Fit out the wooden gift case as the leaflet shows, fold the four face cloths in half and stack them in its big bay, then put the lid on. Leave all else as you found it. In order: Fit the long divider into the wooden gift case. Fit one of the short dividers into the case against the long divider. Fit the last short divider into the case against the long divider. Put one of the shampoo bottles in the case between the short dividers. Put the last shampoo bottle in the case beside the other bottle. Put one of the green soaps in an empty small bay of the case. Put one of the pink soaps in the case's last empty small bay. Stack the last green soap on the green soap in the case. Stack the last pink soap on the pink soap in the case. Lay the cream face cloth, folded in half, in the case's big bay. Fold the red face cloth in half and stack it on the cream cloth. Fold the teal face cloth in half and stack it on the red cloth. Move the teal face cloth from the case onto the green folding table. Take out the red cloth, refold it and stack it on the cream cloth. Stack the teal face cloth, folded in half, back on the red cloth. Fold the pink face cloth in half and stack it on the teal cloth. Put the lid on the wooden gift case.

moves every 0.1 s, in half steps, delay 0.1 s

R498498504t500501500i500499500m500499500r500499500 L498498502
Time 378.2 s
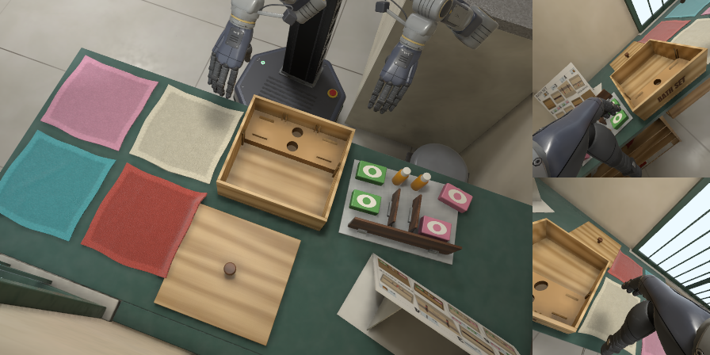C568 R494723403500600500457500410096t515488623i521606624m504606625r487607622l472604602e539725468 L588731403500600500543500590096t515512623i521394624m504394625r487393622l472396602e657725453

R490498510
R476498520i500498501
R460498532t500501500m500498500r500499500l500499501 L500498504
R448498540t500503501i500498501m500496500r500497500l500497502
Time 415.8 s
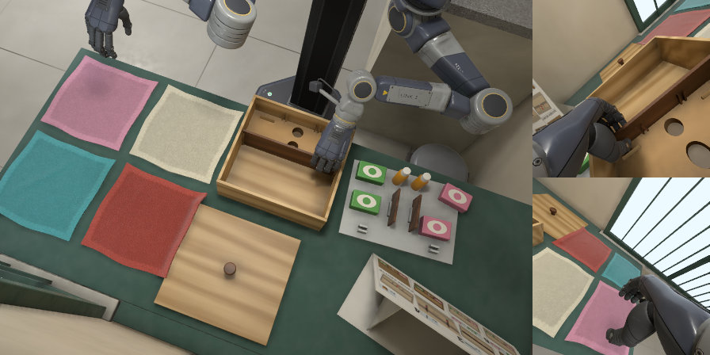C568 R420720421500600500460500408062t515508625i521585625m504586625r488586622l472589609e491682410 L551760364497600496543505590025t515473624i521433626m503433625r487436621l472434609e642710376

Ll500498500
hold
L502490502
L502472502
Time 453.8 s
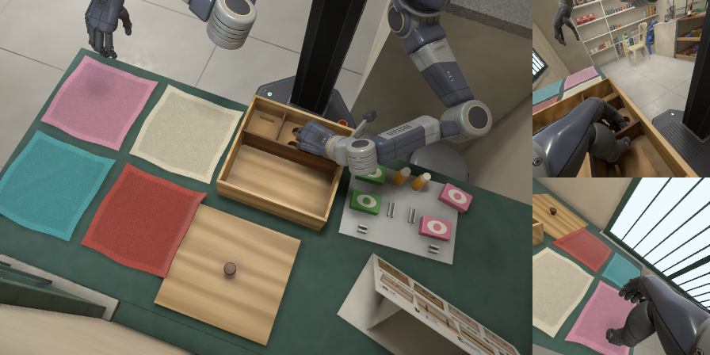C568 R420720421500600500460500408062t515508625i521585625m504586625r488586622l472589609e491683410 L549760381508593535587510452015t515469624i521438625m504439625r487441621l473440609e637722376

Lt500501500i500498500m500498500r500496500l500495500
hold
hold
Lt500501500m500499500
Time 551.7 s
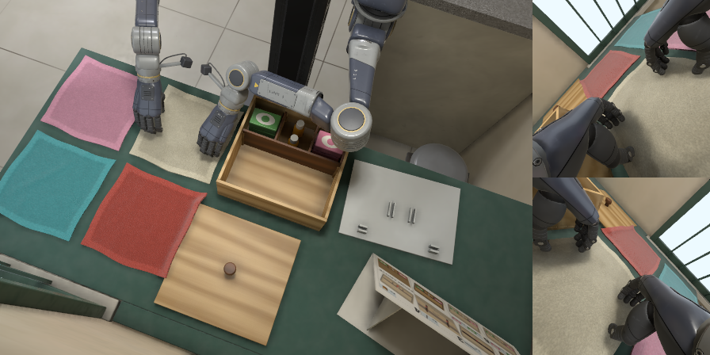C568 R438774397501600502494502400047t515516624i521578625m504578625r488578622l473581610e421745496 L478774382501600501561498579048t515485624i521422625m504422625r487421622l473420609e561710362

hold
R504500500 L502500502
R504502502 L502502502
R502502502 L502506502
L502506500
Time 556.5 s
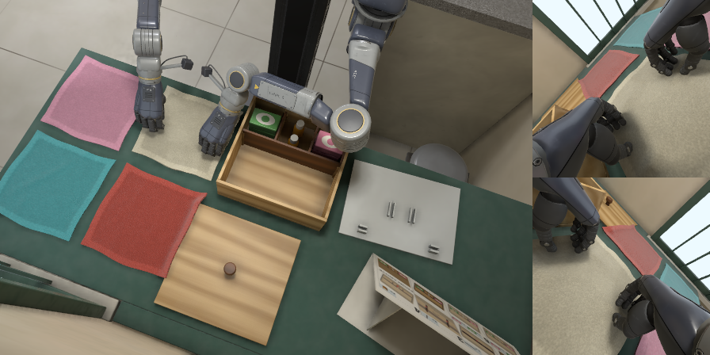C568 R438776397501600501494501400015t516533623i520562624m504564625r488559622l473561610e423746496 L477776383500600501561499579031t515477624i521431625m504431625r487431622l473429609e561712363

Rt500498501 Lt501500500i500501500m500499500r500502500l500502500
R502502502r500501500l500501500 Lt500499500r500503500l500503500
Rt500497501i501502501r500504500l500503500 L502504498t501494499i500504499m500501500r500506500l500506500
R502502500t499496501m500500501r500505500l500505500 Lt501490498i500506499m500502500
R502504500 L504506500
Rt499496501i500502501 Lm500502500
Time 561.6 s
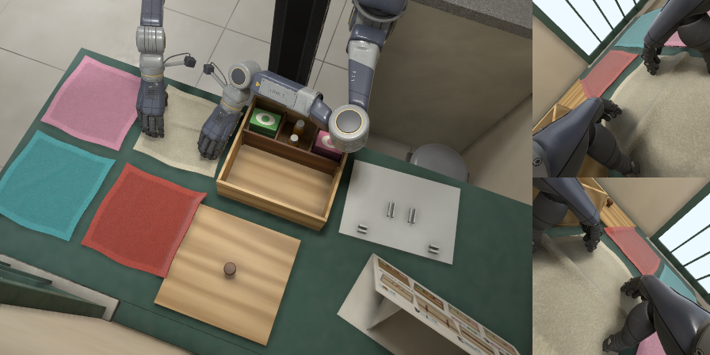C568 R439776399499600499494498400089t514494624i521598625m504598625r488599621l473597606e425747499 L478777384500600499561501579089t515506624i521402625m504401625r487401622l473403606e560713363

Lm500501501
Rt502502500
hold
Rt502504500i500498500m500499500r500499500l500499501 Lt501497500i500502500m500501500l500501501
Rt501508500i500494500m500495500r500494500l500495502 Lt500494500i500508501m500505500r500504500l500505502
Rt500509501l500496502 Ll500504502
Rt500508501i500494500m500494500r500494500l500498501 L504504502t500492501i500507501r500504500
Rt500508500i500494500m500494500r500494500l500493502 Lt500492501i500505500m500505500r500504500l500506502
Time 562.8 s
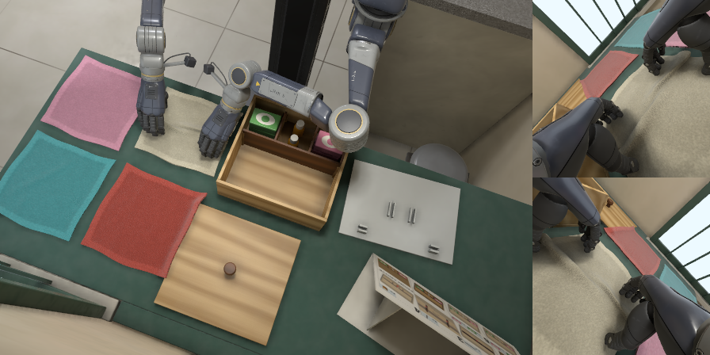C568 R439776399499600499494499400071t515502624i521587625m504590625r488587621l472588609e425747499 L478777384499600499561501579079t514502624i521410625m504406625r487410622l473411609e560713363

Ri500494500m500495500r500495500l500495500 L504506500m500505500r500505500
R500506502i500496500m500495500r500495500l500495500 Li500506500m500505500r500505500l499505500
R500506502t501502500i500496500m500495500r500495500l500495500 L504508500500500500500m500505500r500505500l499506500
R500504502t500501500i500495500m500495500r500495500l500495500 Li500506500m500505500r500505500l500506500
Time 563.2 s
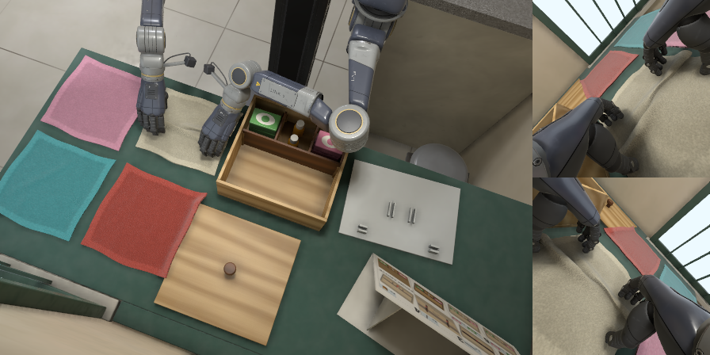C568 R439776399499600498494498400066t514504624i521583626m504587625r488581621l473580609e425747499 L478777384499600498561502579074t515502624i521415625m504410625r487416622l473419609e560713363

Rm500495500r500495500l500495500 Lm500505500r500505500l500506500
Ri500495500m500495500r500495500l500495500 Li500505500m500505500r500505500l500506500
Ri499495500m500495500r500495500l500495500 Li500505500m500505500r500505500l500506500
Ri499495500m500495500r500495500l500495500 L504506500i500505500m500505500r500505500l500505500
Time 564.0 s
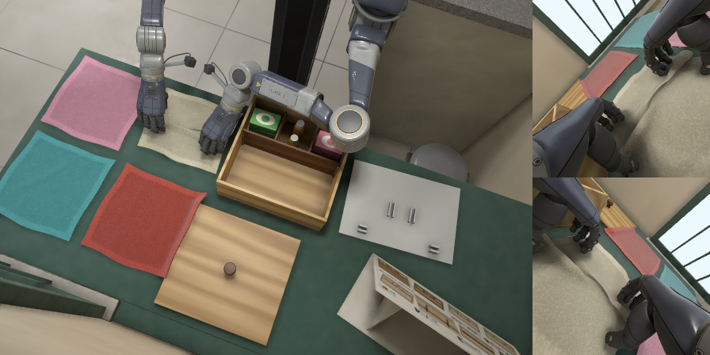C568 R439776399499600498494498400058t514503624i521576626m504578626r488569621l472568609e425747499 L478777384499600499561502579069t515502624i521420625m504416625r488428622l473433609e560713363

Ri500493499m500494499r500496500l500495500 Lm500505500r500505500l500505500
Ri500493499m500495500r500496500l500495500 Li500499500m500505500r500505500l500505500
R500506502m500496500r500496500l500495500 Lr500505500l500505500
Rt501501500i499495500m500496500r500496500l500495500 L502508500m500505500r500506500l500505500
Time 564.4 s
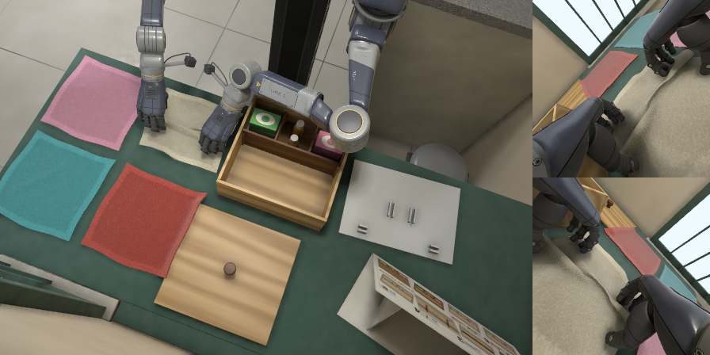C568 R440776399499600498494498400053t514503624i522571625m504572625r488563621l472562609e425747499 L478776384499600499561502579067t515502624i521420625m504418625r488434622l473439609e560713363

Ri499495500m500495500r500495500l500495500 Lr500506500l500505500
Ri499494500l500495500 Lm500505500r500506500l500505500
Ri500493499m500495500r500495500l500495500 Lt500489501i500504500m500502500r500490500l498493501
R498506504i500497499m500494499r500495500l501494500 L504506502t501474500i500512499m500506499r500484500l500478500
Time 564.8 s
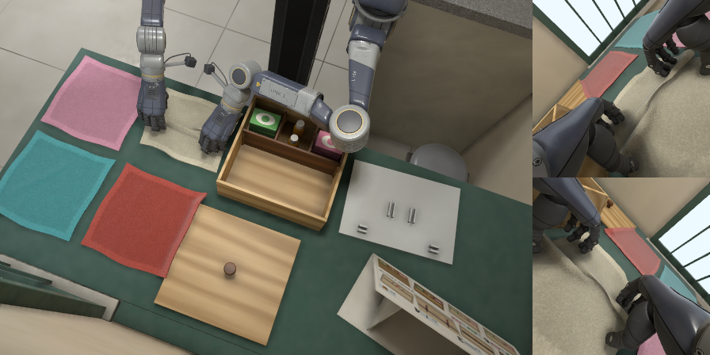C568 R440776399499600498495498400051t514503624i521569626m504569626r488558621l472555609e425747499 L478776384499600498561502579067t515502624i521420625m504419625r488441622l472445609e560713363

Rr500495500l501494500 Lt502459496i499519497m500510498
Rm499494500r500495500 Lt503457492i499520495m500513497r500496500l501489499
Rr500495500 L502508496498500500500t504461489i499520495m500516497r500508500l501506499
R500504502i499500500m500495500r500495500 Lt503476491i500517496m500516498r500514500l500513500
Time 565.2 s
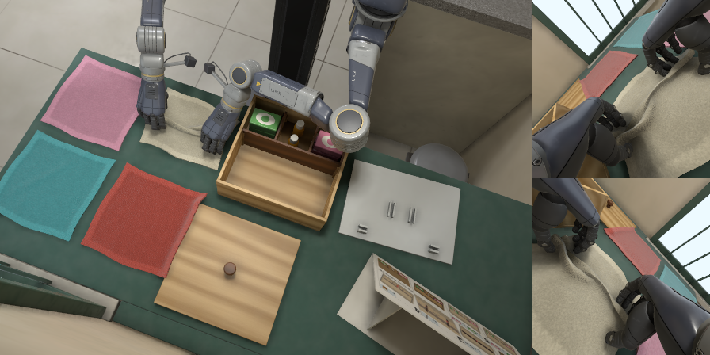C568 R440776399499600498494498400047t514504624i522567625m504564626r488552622l473549609e425747499 L479777384499600499561501579014t516463620i520439622m504429623r488427622l472425609e560714363

Rm500494499r500495500 Lt502485494i500515497m500514498r500513500l500513500
Rr500497500 L504504502t502483493i500516496m500512499r500510499l500509500
Rm500494499 Lt502480491i499518494m500511498r500508499l500508500
Rm500495500 L504508504t502478490i499519494m500511498r500507499l500507500
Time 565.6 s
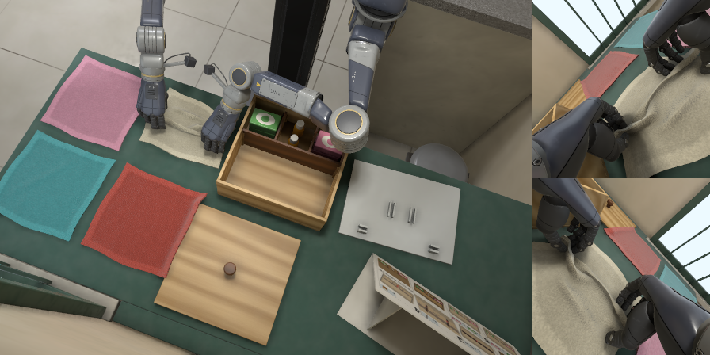C568 R440776399499600498494498400044t514504624i521567625m504559625r488547622l473549609e425747499 L478777384499600498562503579005t517462621i521443624m504441623r487441622l472440609e560714363

Rm500495500 L504508504t502476489i498519493m501511497r500506500l500506500
R500506502m500495500 Lt502475488i497520492m501511496r500506500l500505500
Rt501506500m500499499r500502500l500501500 Lt502473487i497521492m501512496r500506500l500504500
Rt502525498i500492498m500495497r500509500l500510500 L506508503t503472487i499522491l500504500
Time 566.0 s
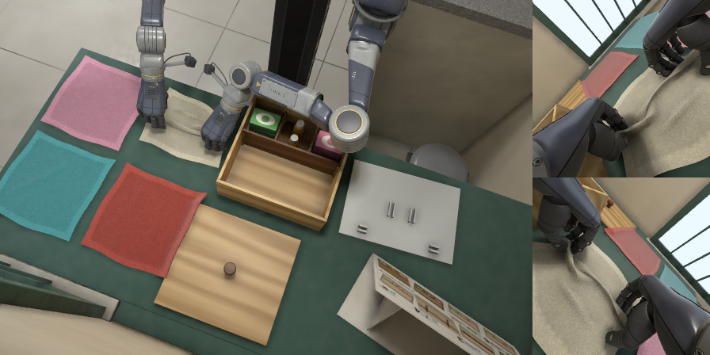C568 R440776399499600498495498400043t514504624i521567625m504557626r488547622l473549609e425747499 L478777384499600497561503579003t517463622i522445625m505445624r487448622l472447609e560714363

Rt503539494i500485496m501491496l500509500 Lt502471486i497522491m500512495r501504499l500503500
R498504502t504547488i499479493m501487495r500505500l500505500 Lt503470485i499523490m500512495
Rt504538488i499482494m501488496r500497500l500498500 L506508503t503469485m500513495
Rt503526490i499486495m501487496r500493500l500494500 Lt503468485i498523490
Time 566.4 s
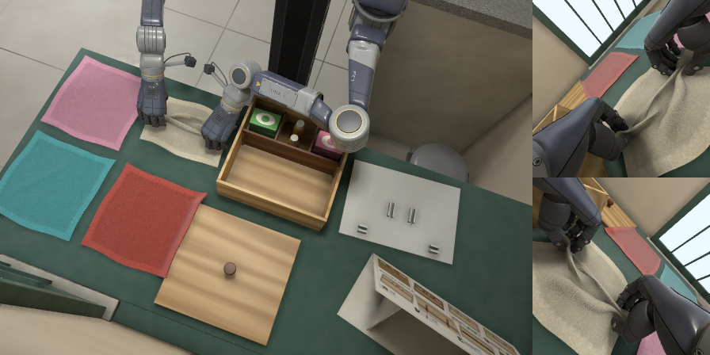C568 R439777399499600499494499400006t516532621i520554622m504551624r488555622l473556609e425747499 L478776384498600497562503579002t516464622i521447626m504447625r488452622l472451609e560713363

R500504502i500486496m501486496l500494500 L506508505t503467484i497524489m502513494
Rt503528488i500484494m499486495r500495500l500495500 Lt504466484m503513494
Rt503530487i499484494 L506508505t504465483i497525488
Rt503533486i497483493 L504506504
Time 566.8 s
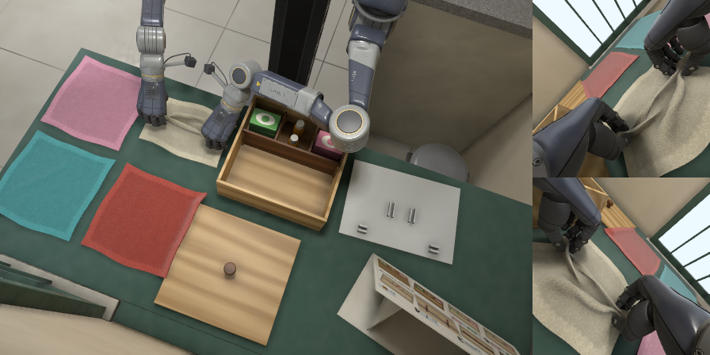C568 R439776399499600498494498400004t517530623i524550623m505549625r487548622l472550610e425747499 L478776384499600497561503579002t518465623i522448626m507448626r488452621l472451609e560713363

Ri493487495 Lm497513493
Ri493487494m499487493
Rt503535485i495484493 Lm497513493
Ri493486493 Lt502464482
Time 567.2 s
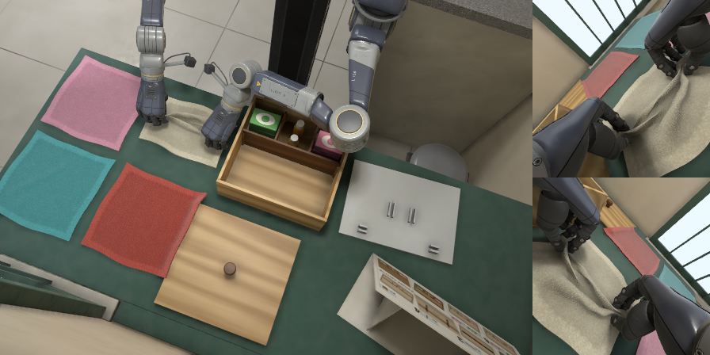C568 R439776399499600498494498400004t517530623i526548624m505549626r487547622l472549609e425747499 L478776384499600497561503579002t518465624i523448626m508448626r488452621l472451609e560713363

Ri495484492
Ri498481491 Lm498514493
R498504502t504535484 L504506502
R498498502 L504498502
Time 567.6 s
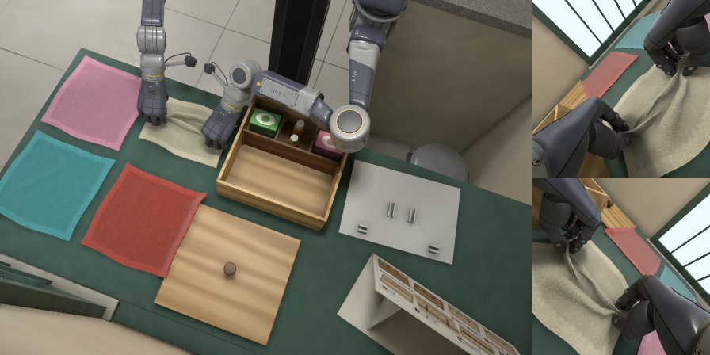C568 R440776399499600498494498400004t515530623i520550625m504549626r487547622l472549609e425747499 L478776384499600498562503579002t517465624i522448626m504449626r488452621l472451609e560713363

R498488502t504536484 L504490502t503463482i496525488
R498478502 L504478502m503513493
R500468502 L504468502i496526487
R502462502i498480490 L502462502502500500500t503462481m503513493
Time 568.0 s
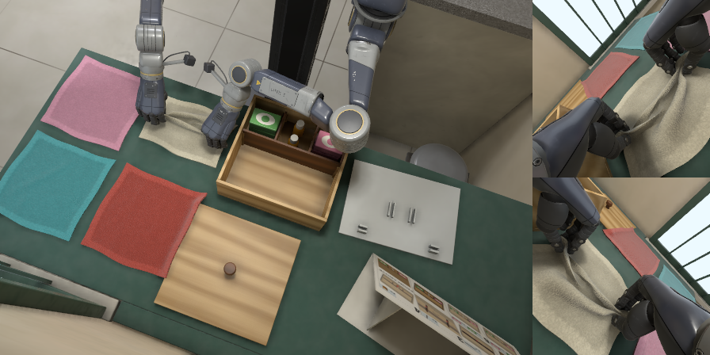C568 R439773399500600498494498400004t515530624i520550625m504549626r487547622l472549609e423746498 L478773384499600498562502579001t517465624i522448626m502450626r488453621l472451609e561712363

R502458502 L502458500e500472498
R502456502 L502456500e500474498
R502454500502500500500t504537483 L502456502500498498500e498476498
R502454500 L504454502
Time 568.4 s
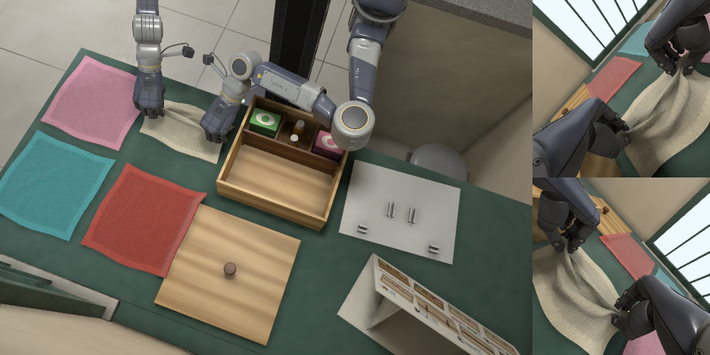C568 R439764399499600498494498400004t516530624i522549625m504549626r487547622l472549609e419741495 L478764384499600499561501579001t517465624i522448626m504450627r488453621l472451609e561706362

R500454500 L502454500
R500454502 L502456500502500500500
R502456502502500498500 L504456500
R502456500 L504456500e500474502
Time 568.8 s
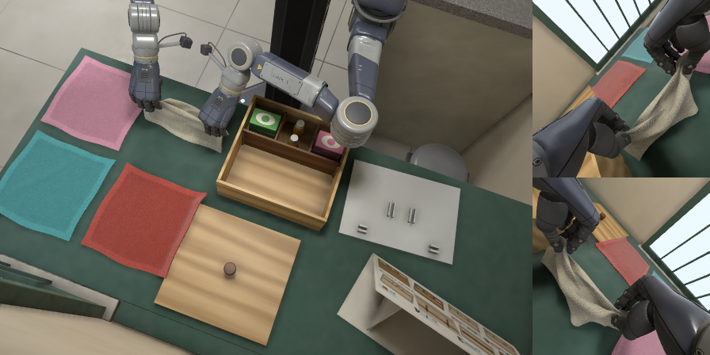C568 R439754399500600499494499400004t516530624i522549625m504549626r487547622l472549609e414736491 L478754384500600500561500579001t517465624i522448626m504450627r488453621l472451609e561702362

R500456500 L502458502
R502460502 L502460502
R502466502 L502466502
R502474500e487474491 L502474500502500498500
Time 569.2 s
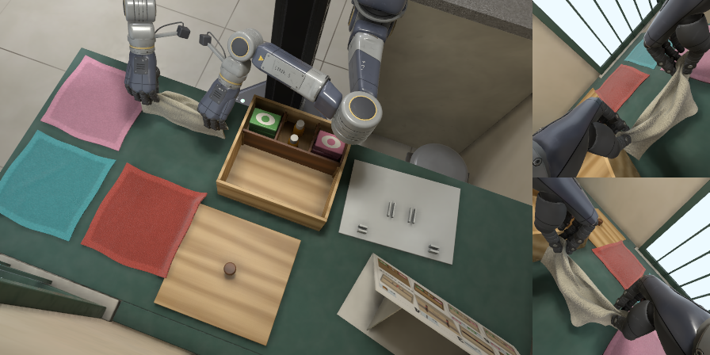C568 R439745399500600500494500400004t516530624i522549625m504549626r487547622l472549609e410730488 L478745384500600500561500579001t517465624i522448626m504450627r488453621l472451609e561698362

R502480500 L502482500
L504488500500500500500
R502496502 L504496502
hold
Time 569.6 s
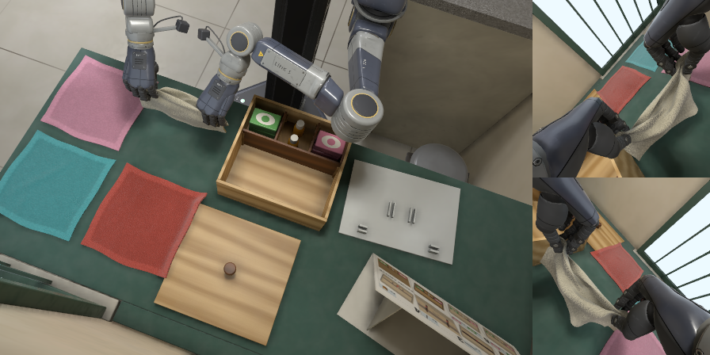C568 R439742399500600500494500400004t516530624i522549625m504549626r487547622l472549609e409727487 L478742384500600501561499579001t517465624i522448626m504450627r488453621l472451609e560697362

hold
hold
hold
hold
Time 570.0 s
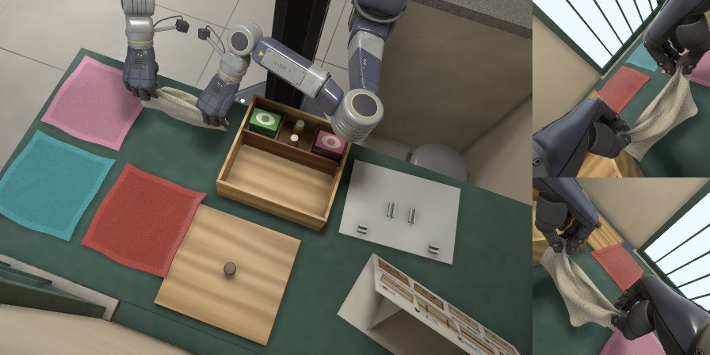C568 R439742399500600500494500400004t516530624i522549625m504549626r487547622l472549609e409727487 L478742384500600501561499579001t517465624i522448626m504450627r488453621l472451609e560697362

hold
hold
hold
hold
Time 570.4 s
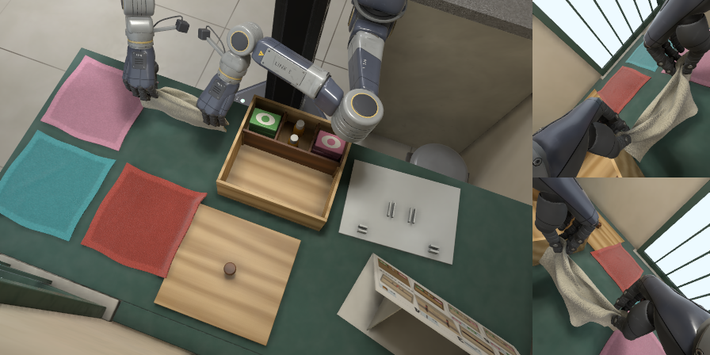C568 R439742399500600500494500400004t516530624i522549625m504549626r487547622l472549609e409727487 L478742384500600501561499579001t517465624i522448626m504450627r488453621l472451609e560697362

hold
hold
hold
hold
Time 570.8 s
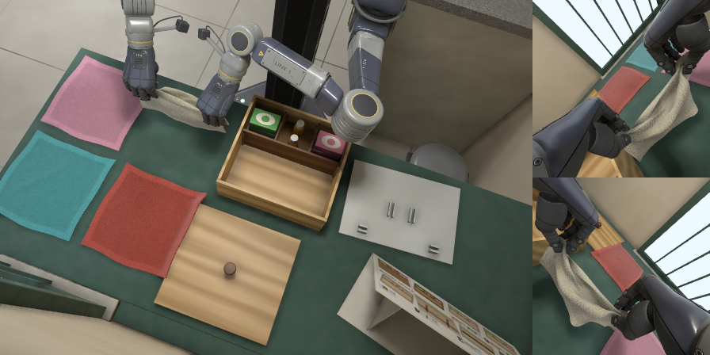C568 R439742399500600500494500400004t516530624i522549625m504549626r487547622l472549609e409727487 L478742384500600501561499579001t517465624i522448626m504450627r488453621l472451609e560697362

R504488500 L504488500
R504476500 L506476501
R504466498 L506466499e506478501
R506460499 L506460499500498500500
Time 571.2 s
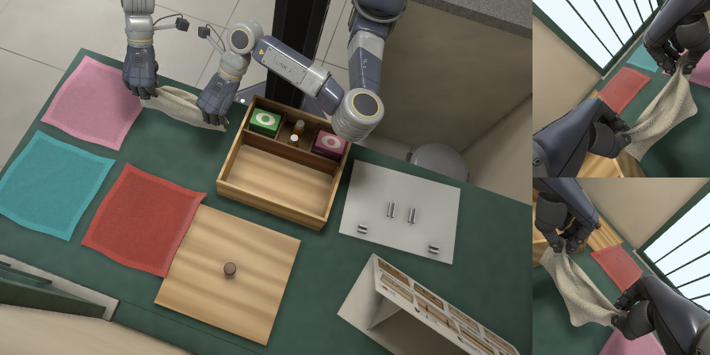C568 R439739399500600500494500400004t516530624i522549625m504549626r487547622l472549609e408724485 L479739384501600501561499579001t517465624i522448626m504450627r488453621l472451609e561694363

R508452499502498500500 L508452499
R510448497 L512448501
R517450494500498500500 L518452498500498500500
R525456492 L525456492
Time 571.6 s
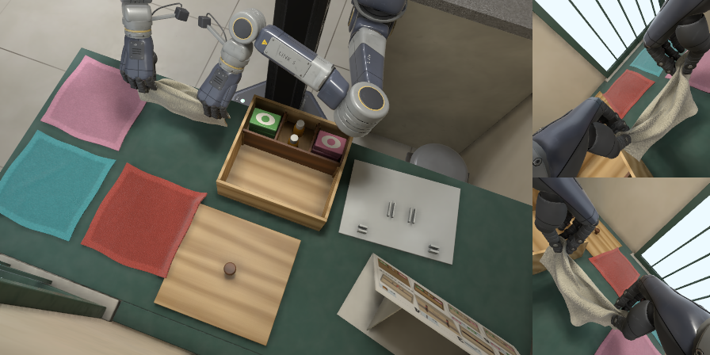C568 R441729398500600500495500400004t516530624i522549625m504549626r487547622l472549609e405716479 L480729384500600501560499580001t517465624i522448626m504450627r488453621l472451609e562690363

R533464489 L535464489e532484497
R544472486e492454459 L544472486498500500500e543486496
R554482481 L554482483e555496493
R560492480500498502500 L562492480e563506494
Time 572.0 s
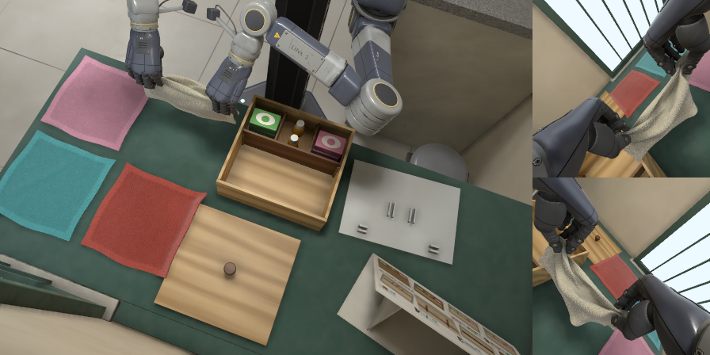C568 R448722395500600500495500400004t516530624i522550625m504549626r487547622l472549609e403707470 L488722381500600500559500580001t517465624i522448626m504450627r488453621l472451609e571687362

R564496478 L566498478e569514495
R566498478500500500500 L566498478e570516499
R566500478 L566498478e572516503
R566500478 L568500479e574520507
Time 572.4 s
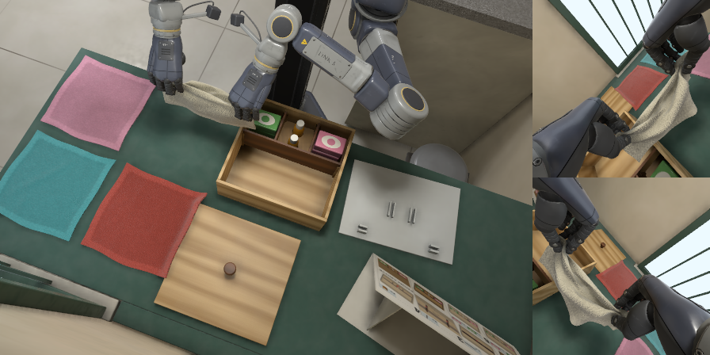C568 R462721390500600500496500400004t516530624i522550625m504549626r487547622l472549609e404699456 L502721376500600500559500580001t517465624i522448626m504450627r488453621l472451609e587690362

R566498478 L568500479e573522511
R566498478 L567500476e573526515
R566500478 L566498478e572526519
R566500480 L566498478e574528523
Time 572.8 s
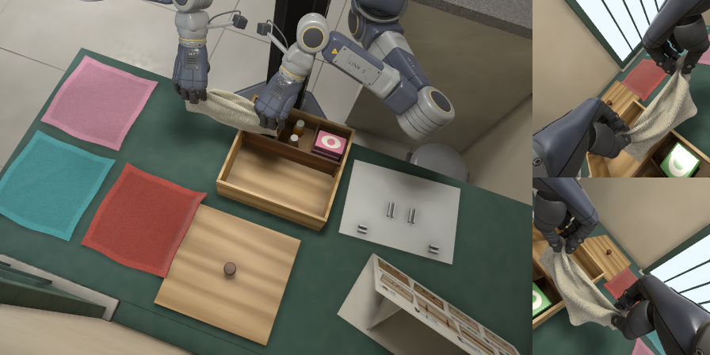C568 R476721385500600500496500400004t516530624i522550625m504549626r487547622l472549609e410691441 L516721371500600500559500580001t517465624i522448626m504450627r488453621l472451609e603696365

R564498480 L564498478
R564498480 L564500480
R562500480 L562500480
R560500480 L560500480
